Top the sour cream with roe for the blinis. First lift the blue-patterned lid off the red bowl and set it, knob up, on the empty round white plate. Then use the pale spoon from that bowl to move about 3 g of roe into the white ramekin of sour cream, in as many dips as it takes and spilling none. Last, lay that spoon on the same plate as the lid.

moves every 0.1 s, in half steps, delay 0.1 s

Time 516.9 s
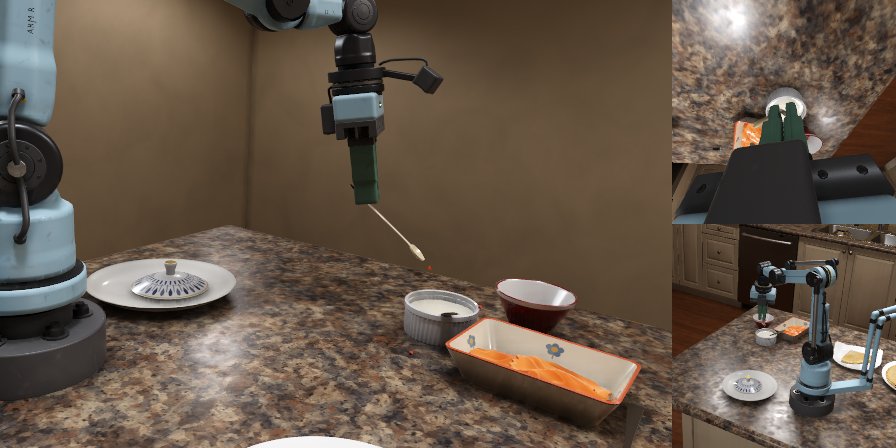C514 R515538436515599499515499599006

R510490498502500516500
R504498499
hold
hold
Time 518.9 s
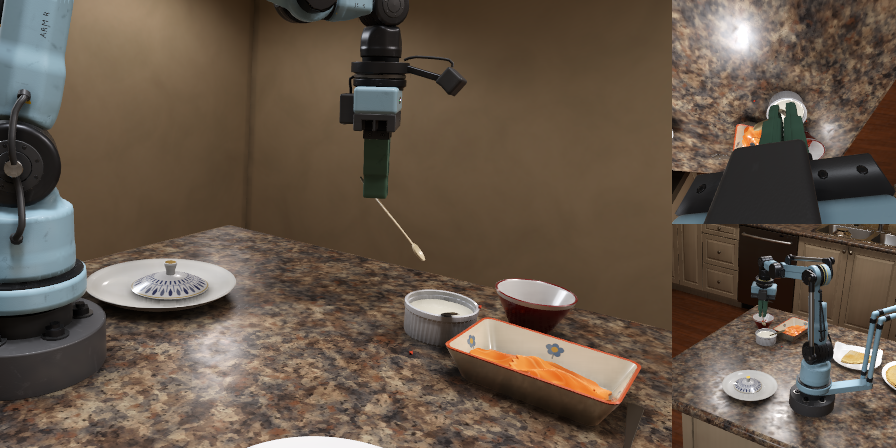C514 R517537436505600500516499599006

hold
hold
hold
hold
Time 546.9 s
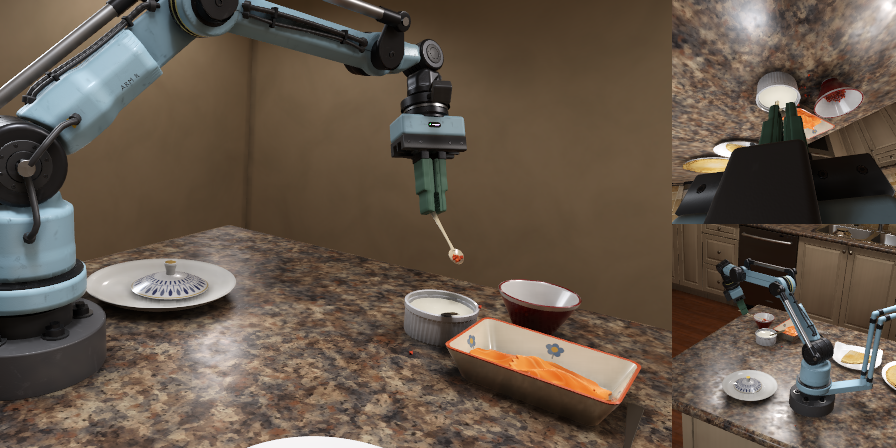C514 R539544453512592463596499528006

R504480487527498507500
R504480487527498507500
R504480484527500507500
R504482484526500508500
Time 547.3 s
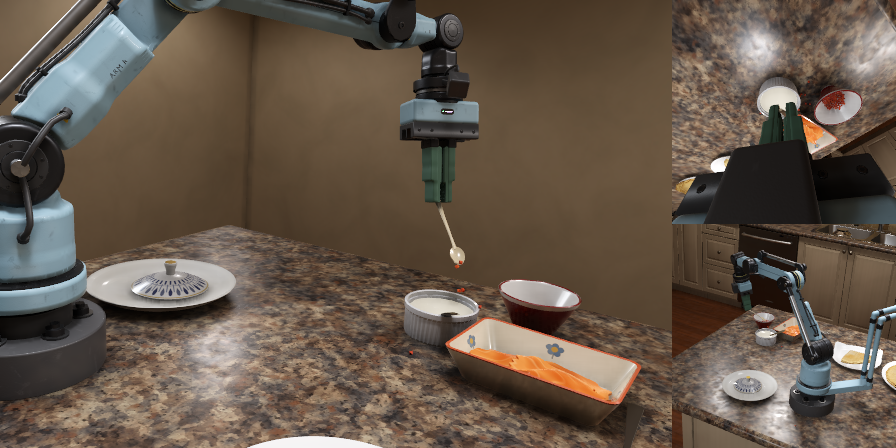C514 R539539450507598483596498528006

R504484484526500508500
R503490491
R501496499504500501500
R500500500
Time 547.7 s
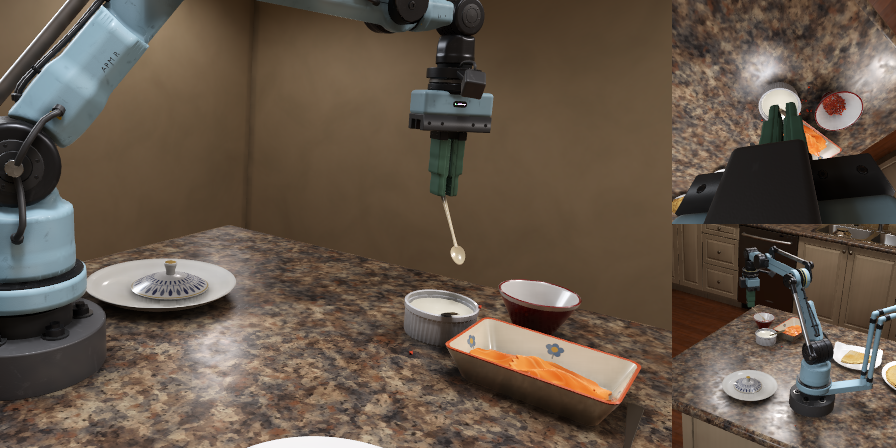C514 R540537448502600497596499528006

hold
hold
hold
hold
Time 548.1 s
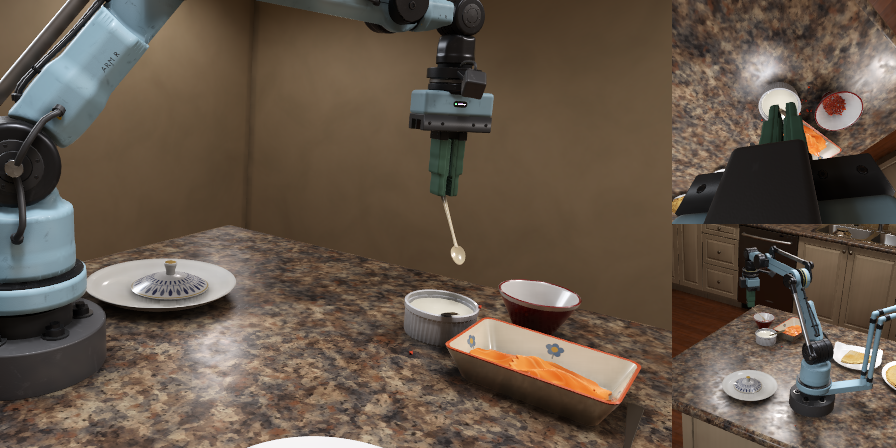C514 R540537448502600497596499528006

R504500499500496500500
R524504496503476500500
R548508491506456497500
R559510488506446497500
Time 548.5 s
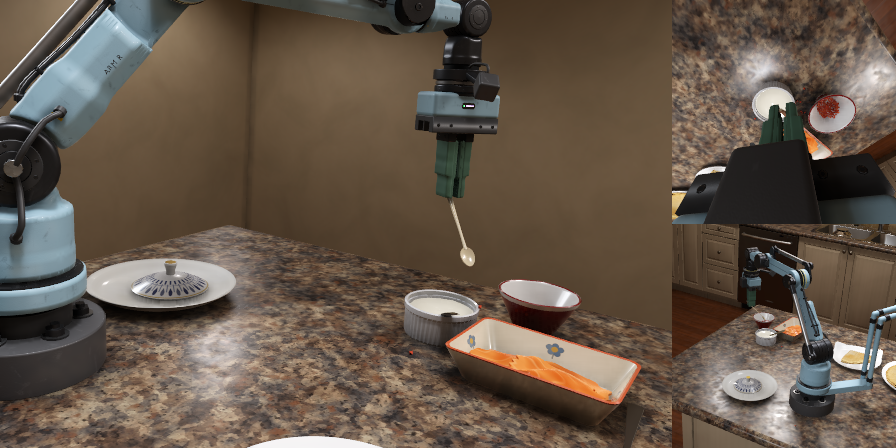C514 R544537447503600498592498539006

R562512485504446496500
R552520484507460499500
R541528487511478503500
R527536490516500507500
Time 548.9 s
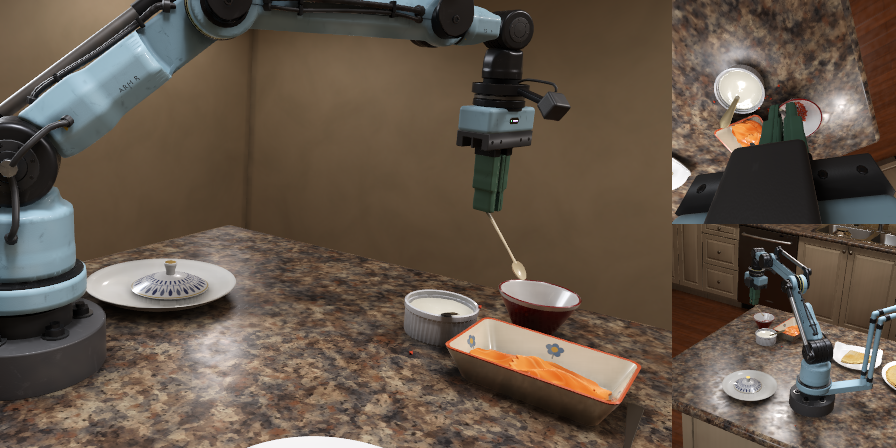C514 R556541444503600505574494567006

R517542494516518510500
R510544496511520511500
R507540496509516508500
R504534499501508501500
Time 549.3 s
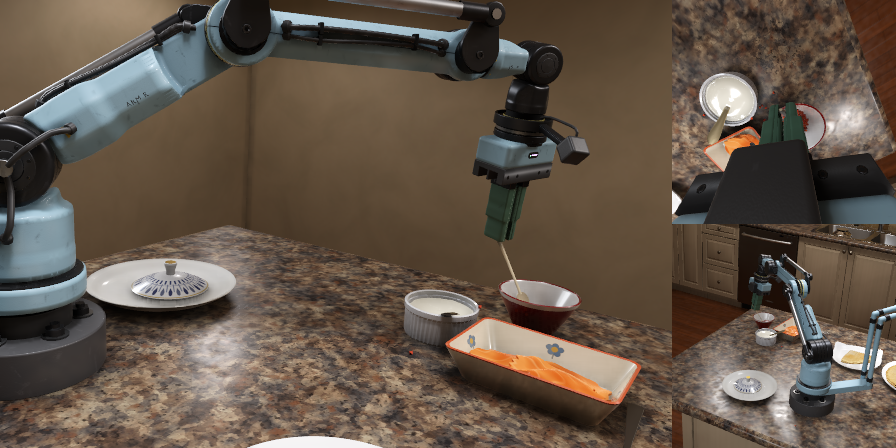C514 R559550443497599515580493559006

R501526499493502496500
R501522501484502490500
R503518503479502485500
R506516503477502483500
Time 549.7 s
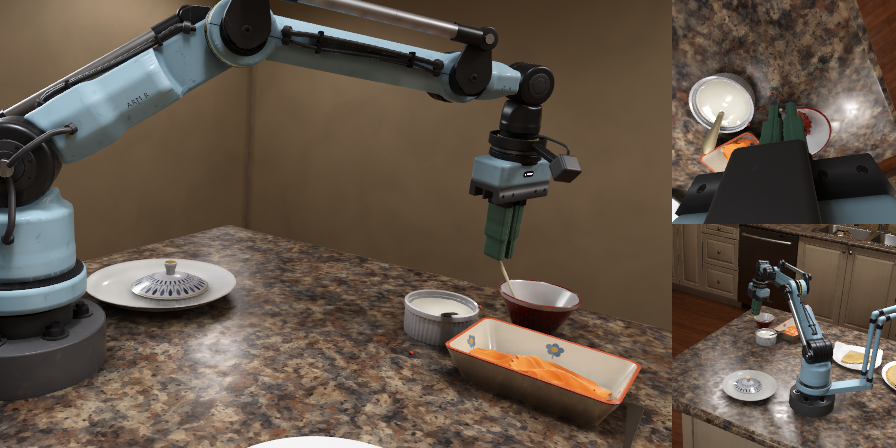C514 R560555443502600508582494557006

R510516504479502485500
R510514504479500485500
R510512504479500485500
R506510503476502485500
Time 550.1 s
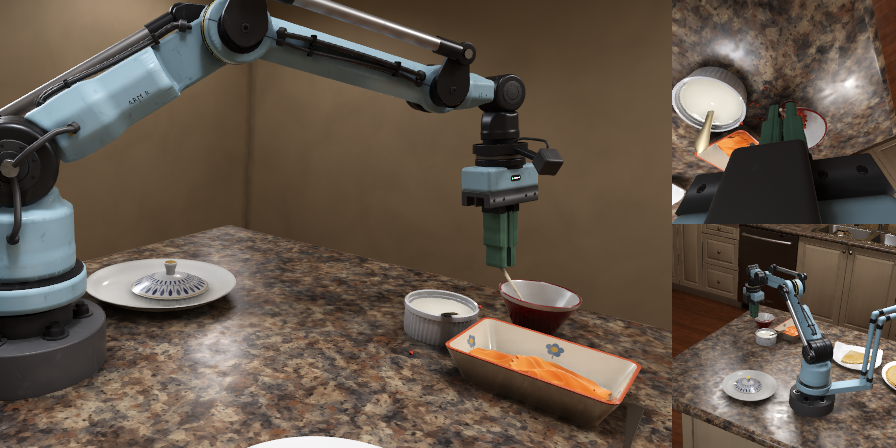C514 R562559443514599491581493558006

R500506503472502480500
R499506504469502480500
R500506503470502482500
R500506503470502482500
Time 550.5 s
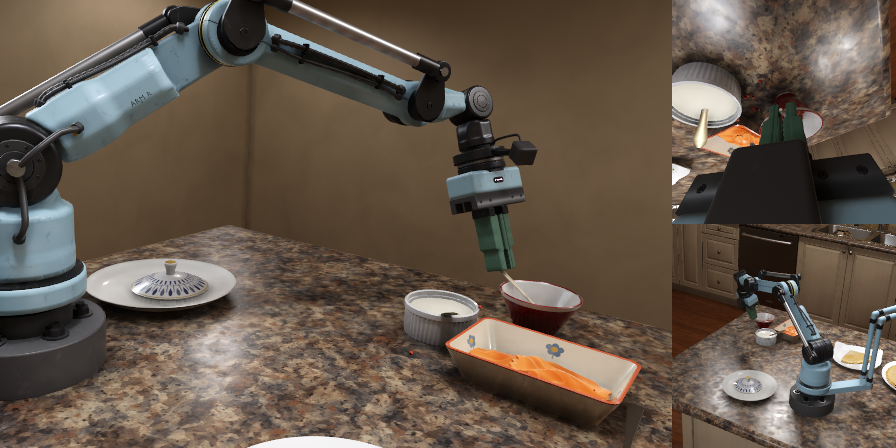C514 R562560444527592471582495558006

R500504503469502480500
R499504504469500483500
R496504510469500483500
R493502513469502483500
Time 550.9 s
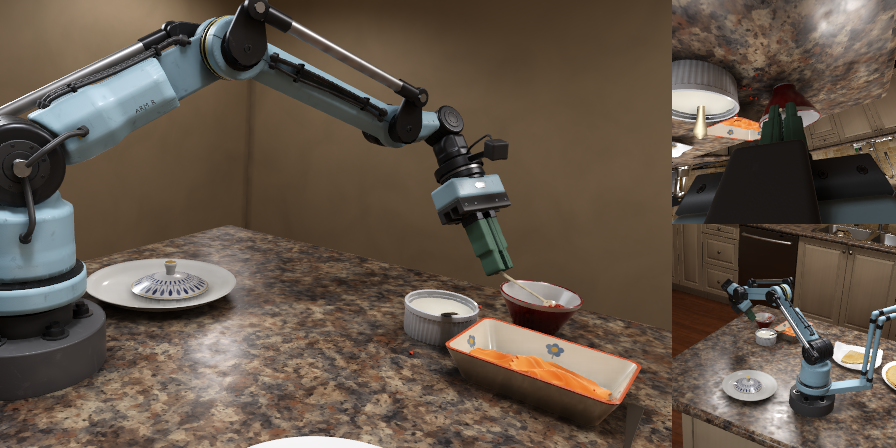C514 R562561445538578451581497558006

R492500514469502483500
R494500509480500492500
hold
R500500500500500500500
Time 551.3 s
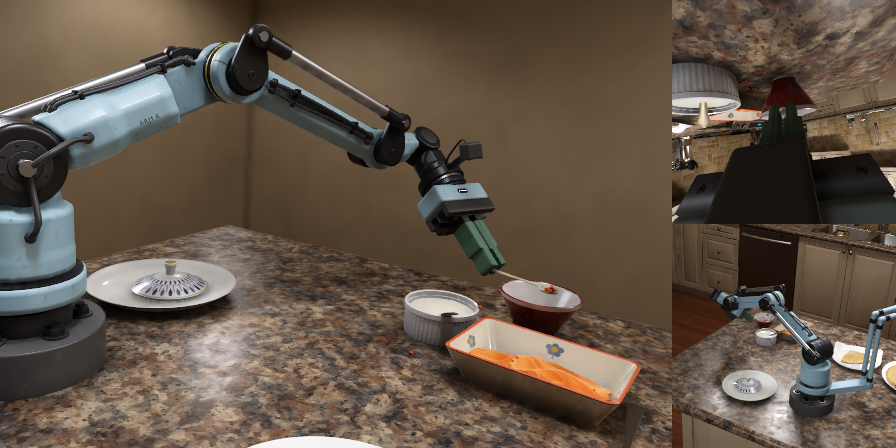C514 R561561447544564438582500558006

hold
hold
hold
hold
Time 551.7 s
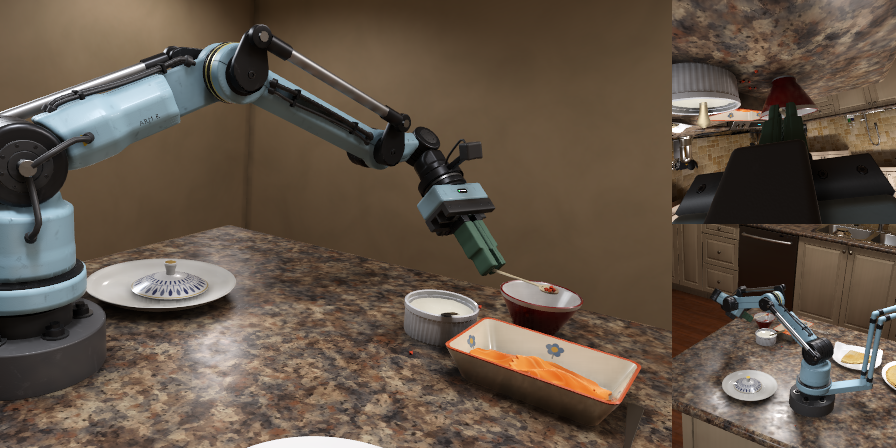C514 R561561447544564438582500558006

R480492506
R461486512501498501500
R444484517503498503500
R431484522503498503500
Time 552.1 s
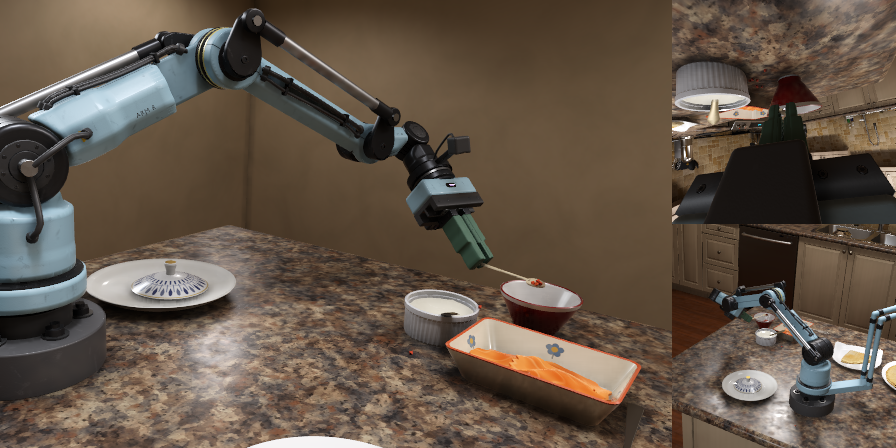C514 R555559449545565439581500559006

R427486523503498503500
R425486522504498504500
R425484522504498504500
R428484522504498504500
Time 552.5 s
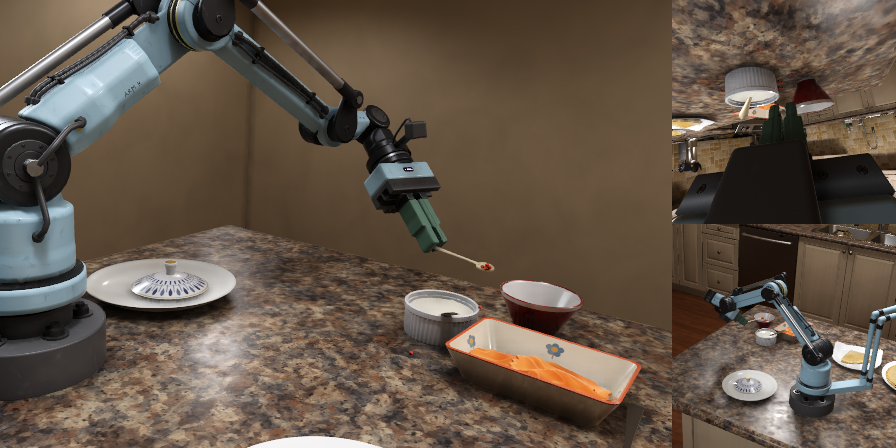C514 R539556454545568441580500560006

R441482518510500507500
R458478512514500511500
R479472504523500517500
R496470499527500521500
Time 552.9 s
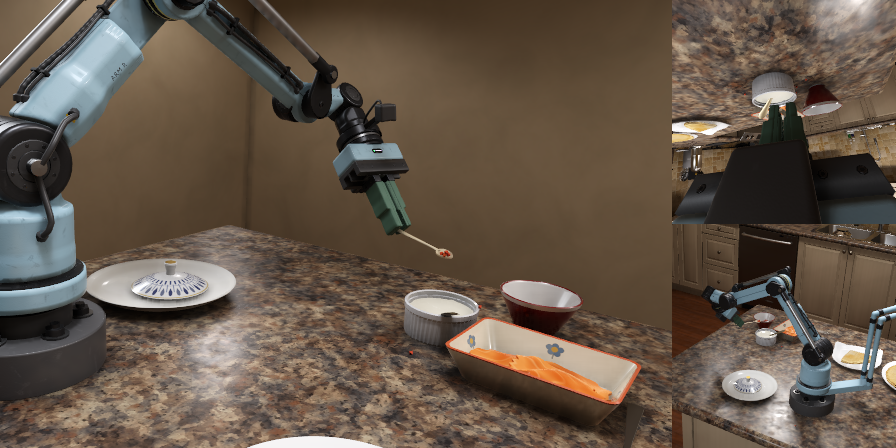C514 R527552458540575448579499561006

R504470496527500521500
R507472493526500520500
R507476490524500518500
R507476490524500518500
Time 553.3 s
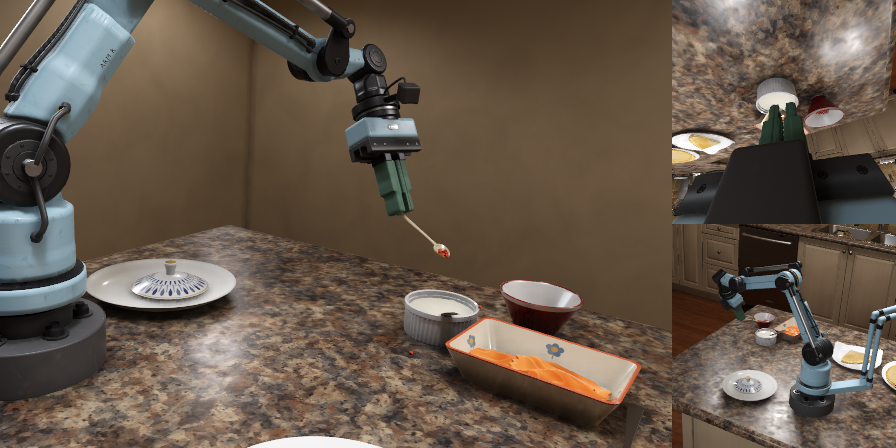C514 R528545456527590465580499561006

R508478491524500515500
R507480490524500515500
R508480489523500517500
R510480487521500518500
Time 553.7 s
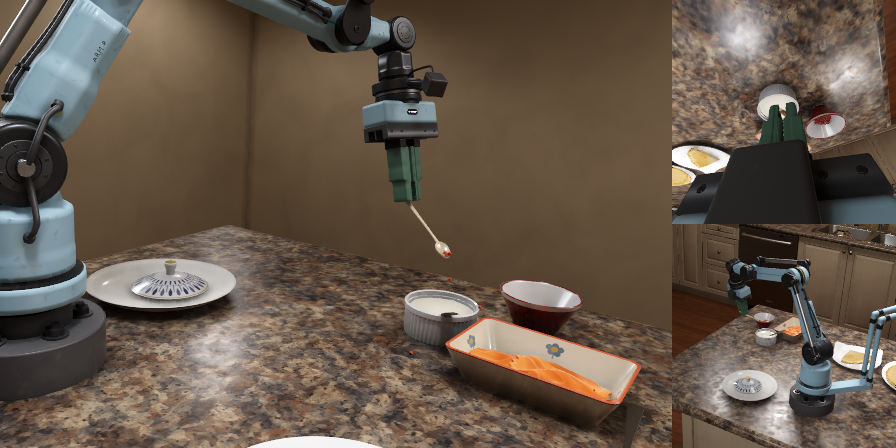C514 R530541454516597482580498560006

R510482487523500517500
R510484487521500515500
R507490490513500510500
R503496497
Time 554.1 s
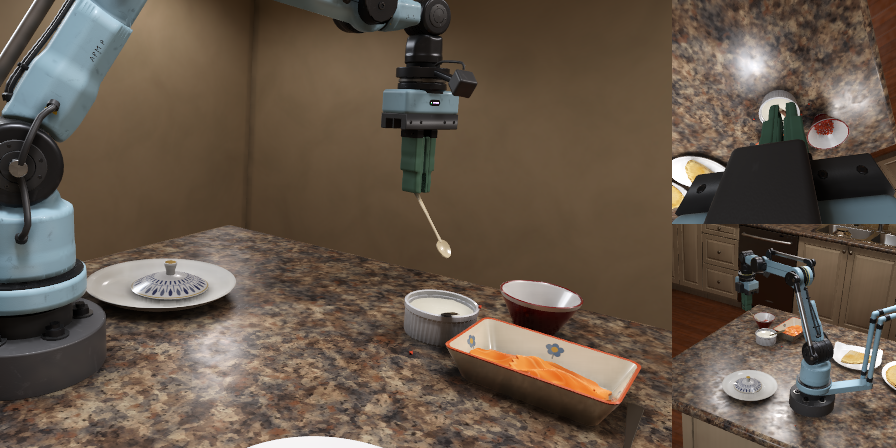C514 R532537451503600498580499560006

hold
hold
hold
hold
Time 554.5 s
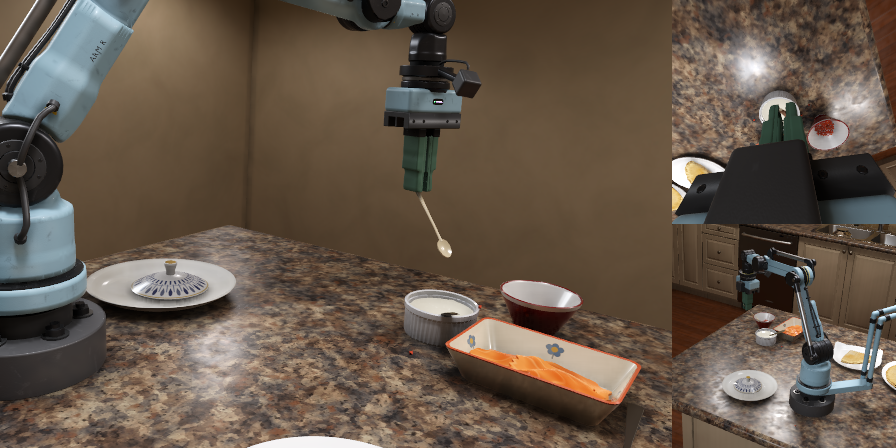C514 R532537451503600498580499560006

hold
R482504519497524500500
R464508540493550499500
R457508544490560496500
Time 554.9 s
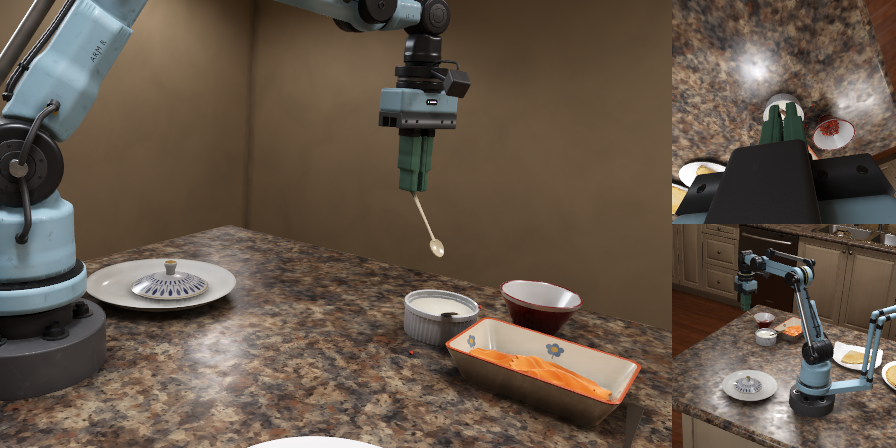C514 R529537454503600497587499550006

R461508540491560497500
R462508536491560497500
R465508530490560499500
R466506526493560501500
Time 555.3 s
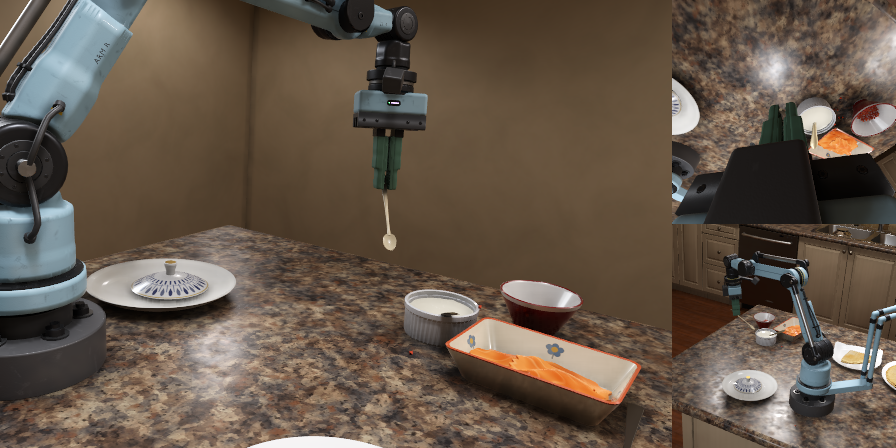C514 R521539463502599488600499507006

R468506522494560503500
R466506517494560503500
R466504512494560503500
R463504506494562503500
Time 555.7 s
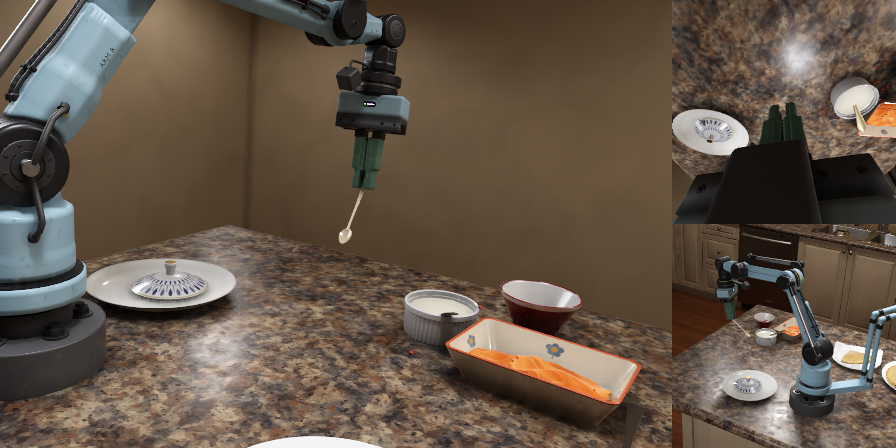C514 R513540467494599484593500463006

R460504503494560503500
R459504499494560503500
R459504493496560504500
R455504489497562506500
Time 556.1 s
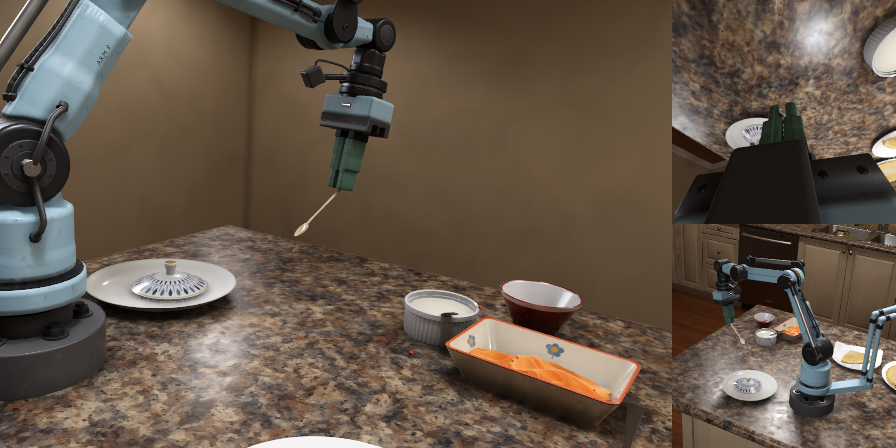C514 R505541467485598485567499426006

R452504486497562506500
R446506484497560506500
R442508482496560507500
R439510479499560510500
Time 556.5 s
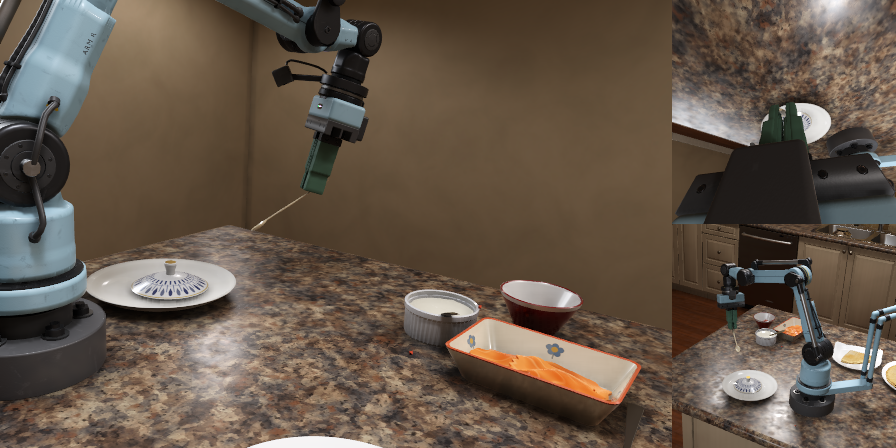C514 R494542464476597492528499404006

R435512478502560510500
R428516477502560510500
R428520477500558511500
R425524477502560513500
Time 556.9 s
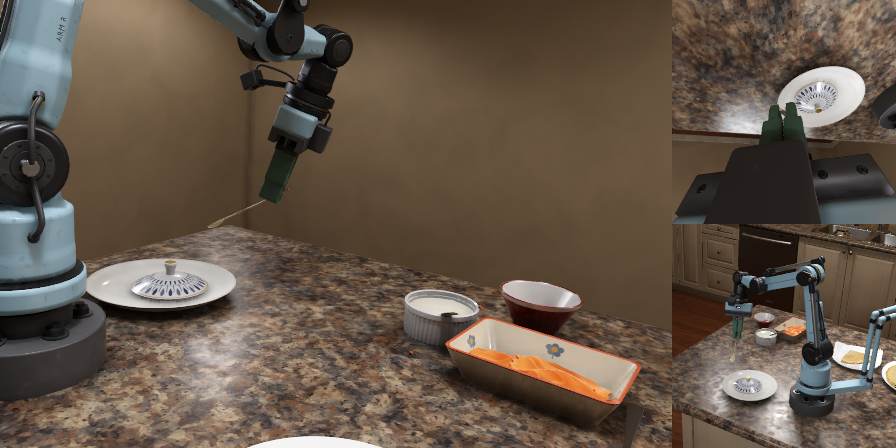C514 R479546459468595506484500401006

R428530477503556514500
R452550483507538518500
R477564492510518524500
R491544497509504517500
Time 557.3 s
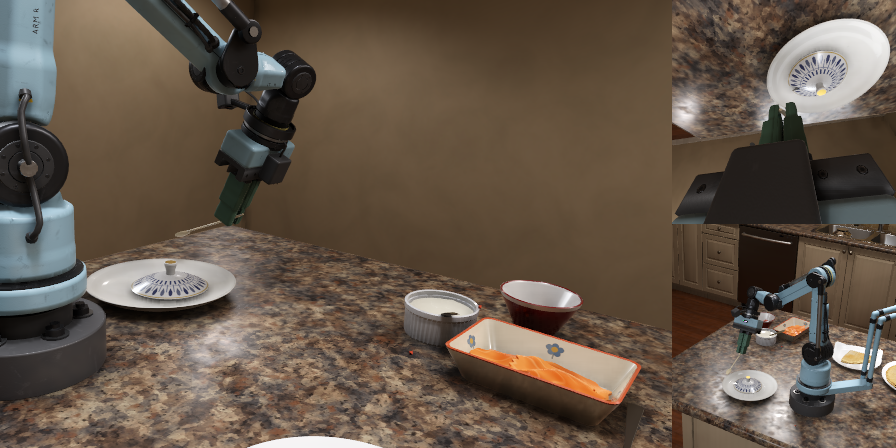C514 R466555455461590521451500413006

R499516499503500506500
hold
hold
hold
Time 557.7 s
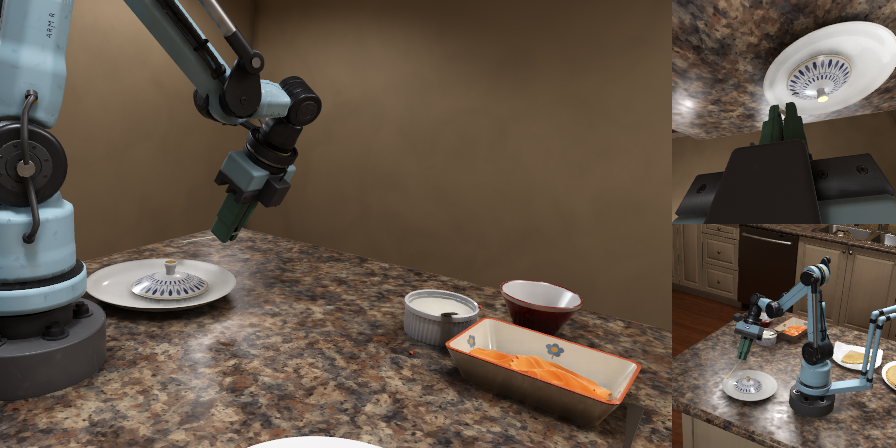C514 R466558455457587524450499413006

hold
hold
hold
R503518500506500511500
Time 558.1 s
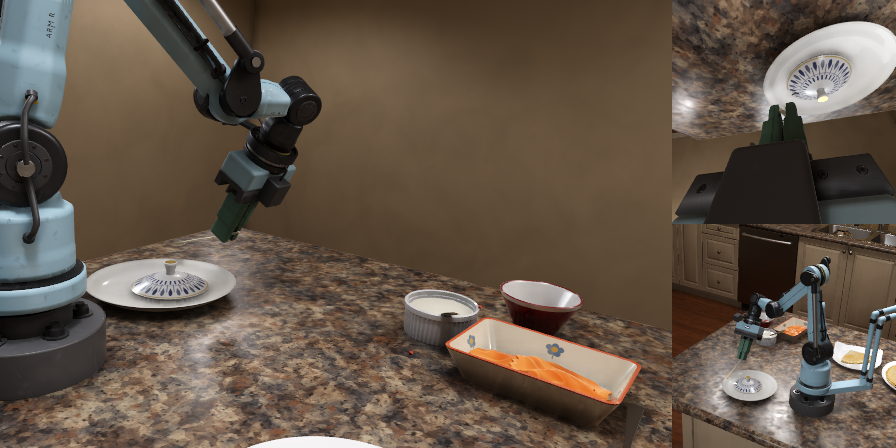C514 R466558455457587524451499413006

R506538497511500520500
R506544497513498521500
R504540499511498520500
R503536497510500518500
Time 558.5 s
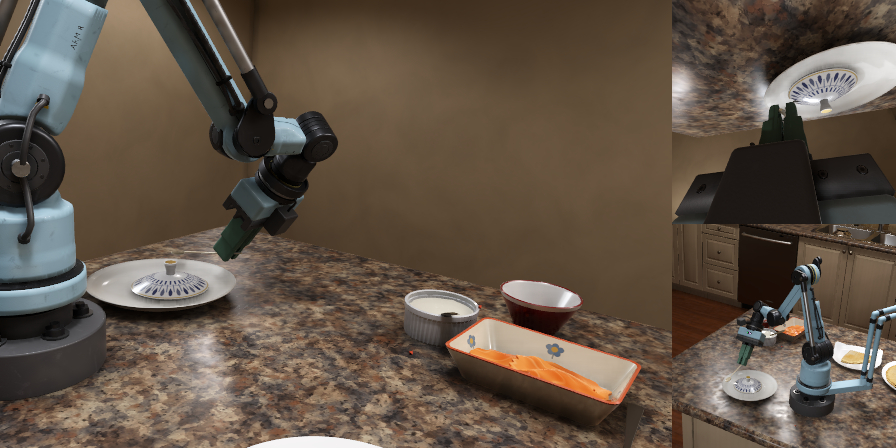C514 R467566455446578530451500413006

R503530497507500515516
R501518499
R500506500501500501500
hold
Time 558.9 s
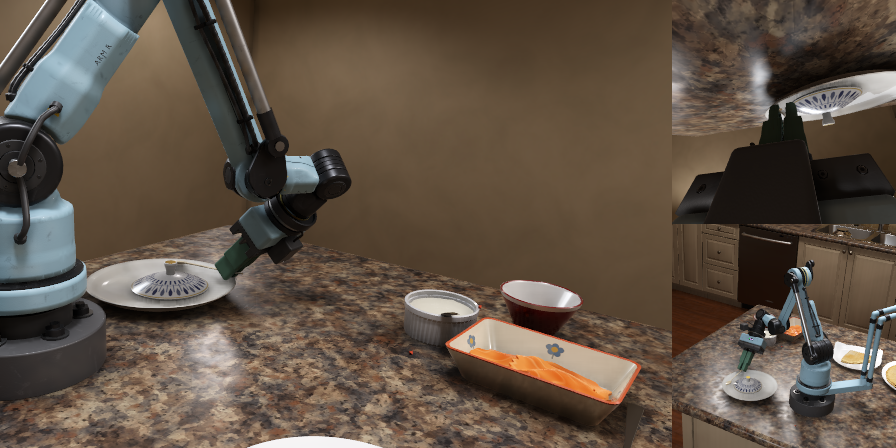C514 R467571454439572534451499413006

hold
hold
hold
hold
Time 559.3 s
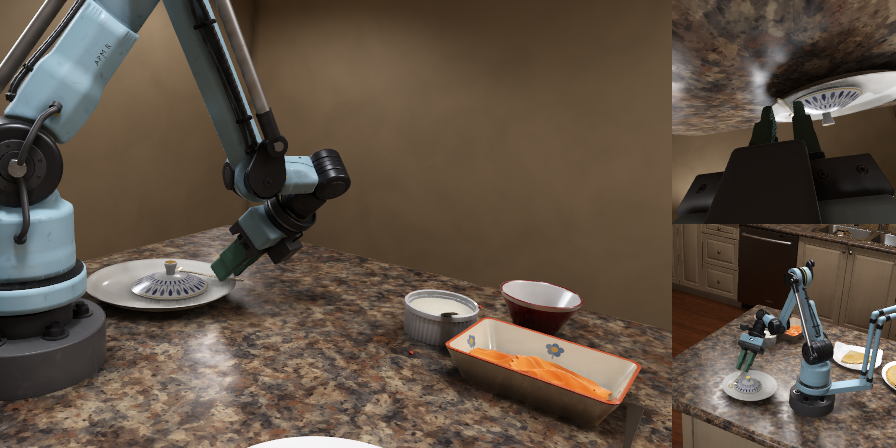C514 R467571454439572534451500413022

hold
hold
R507482496
R515466493
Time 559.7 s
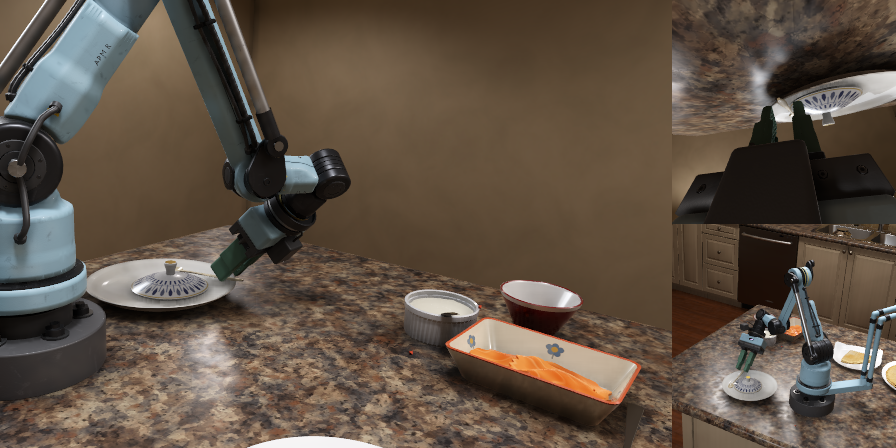C514 R467571454439572534451500413022

R517454491
R514448491
R513440493
R510438496
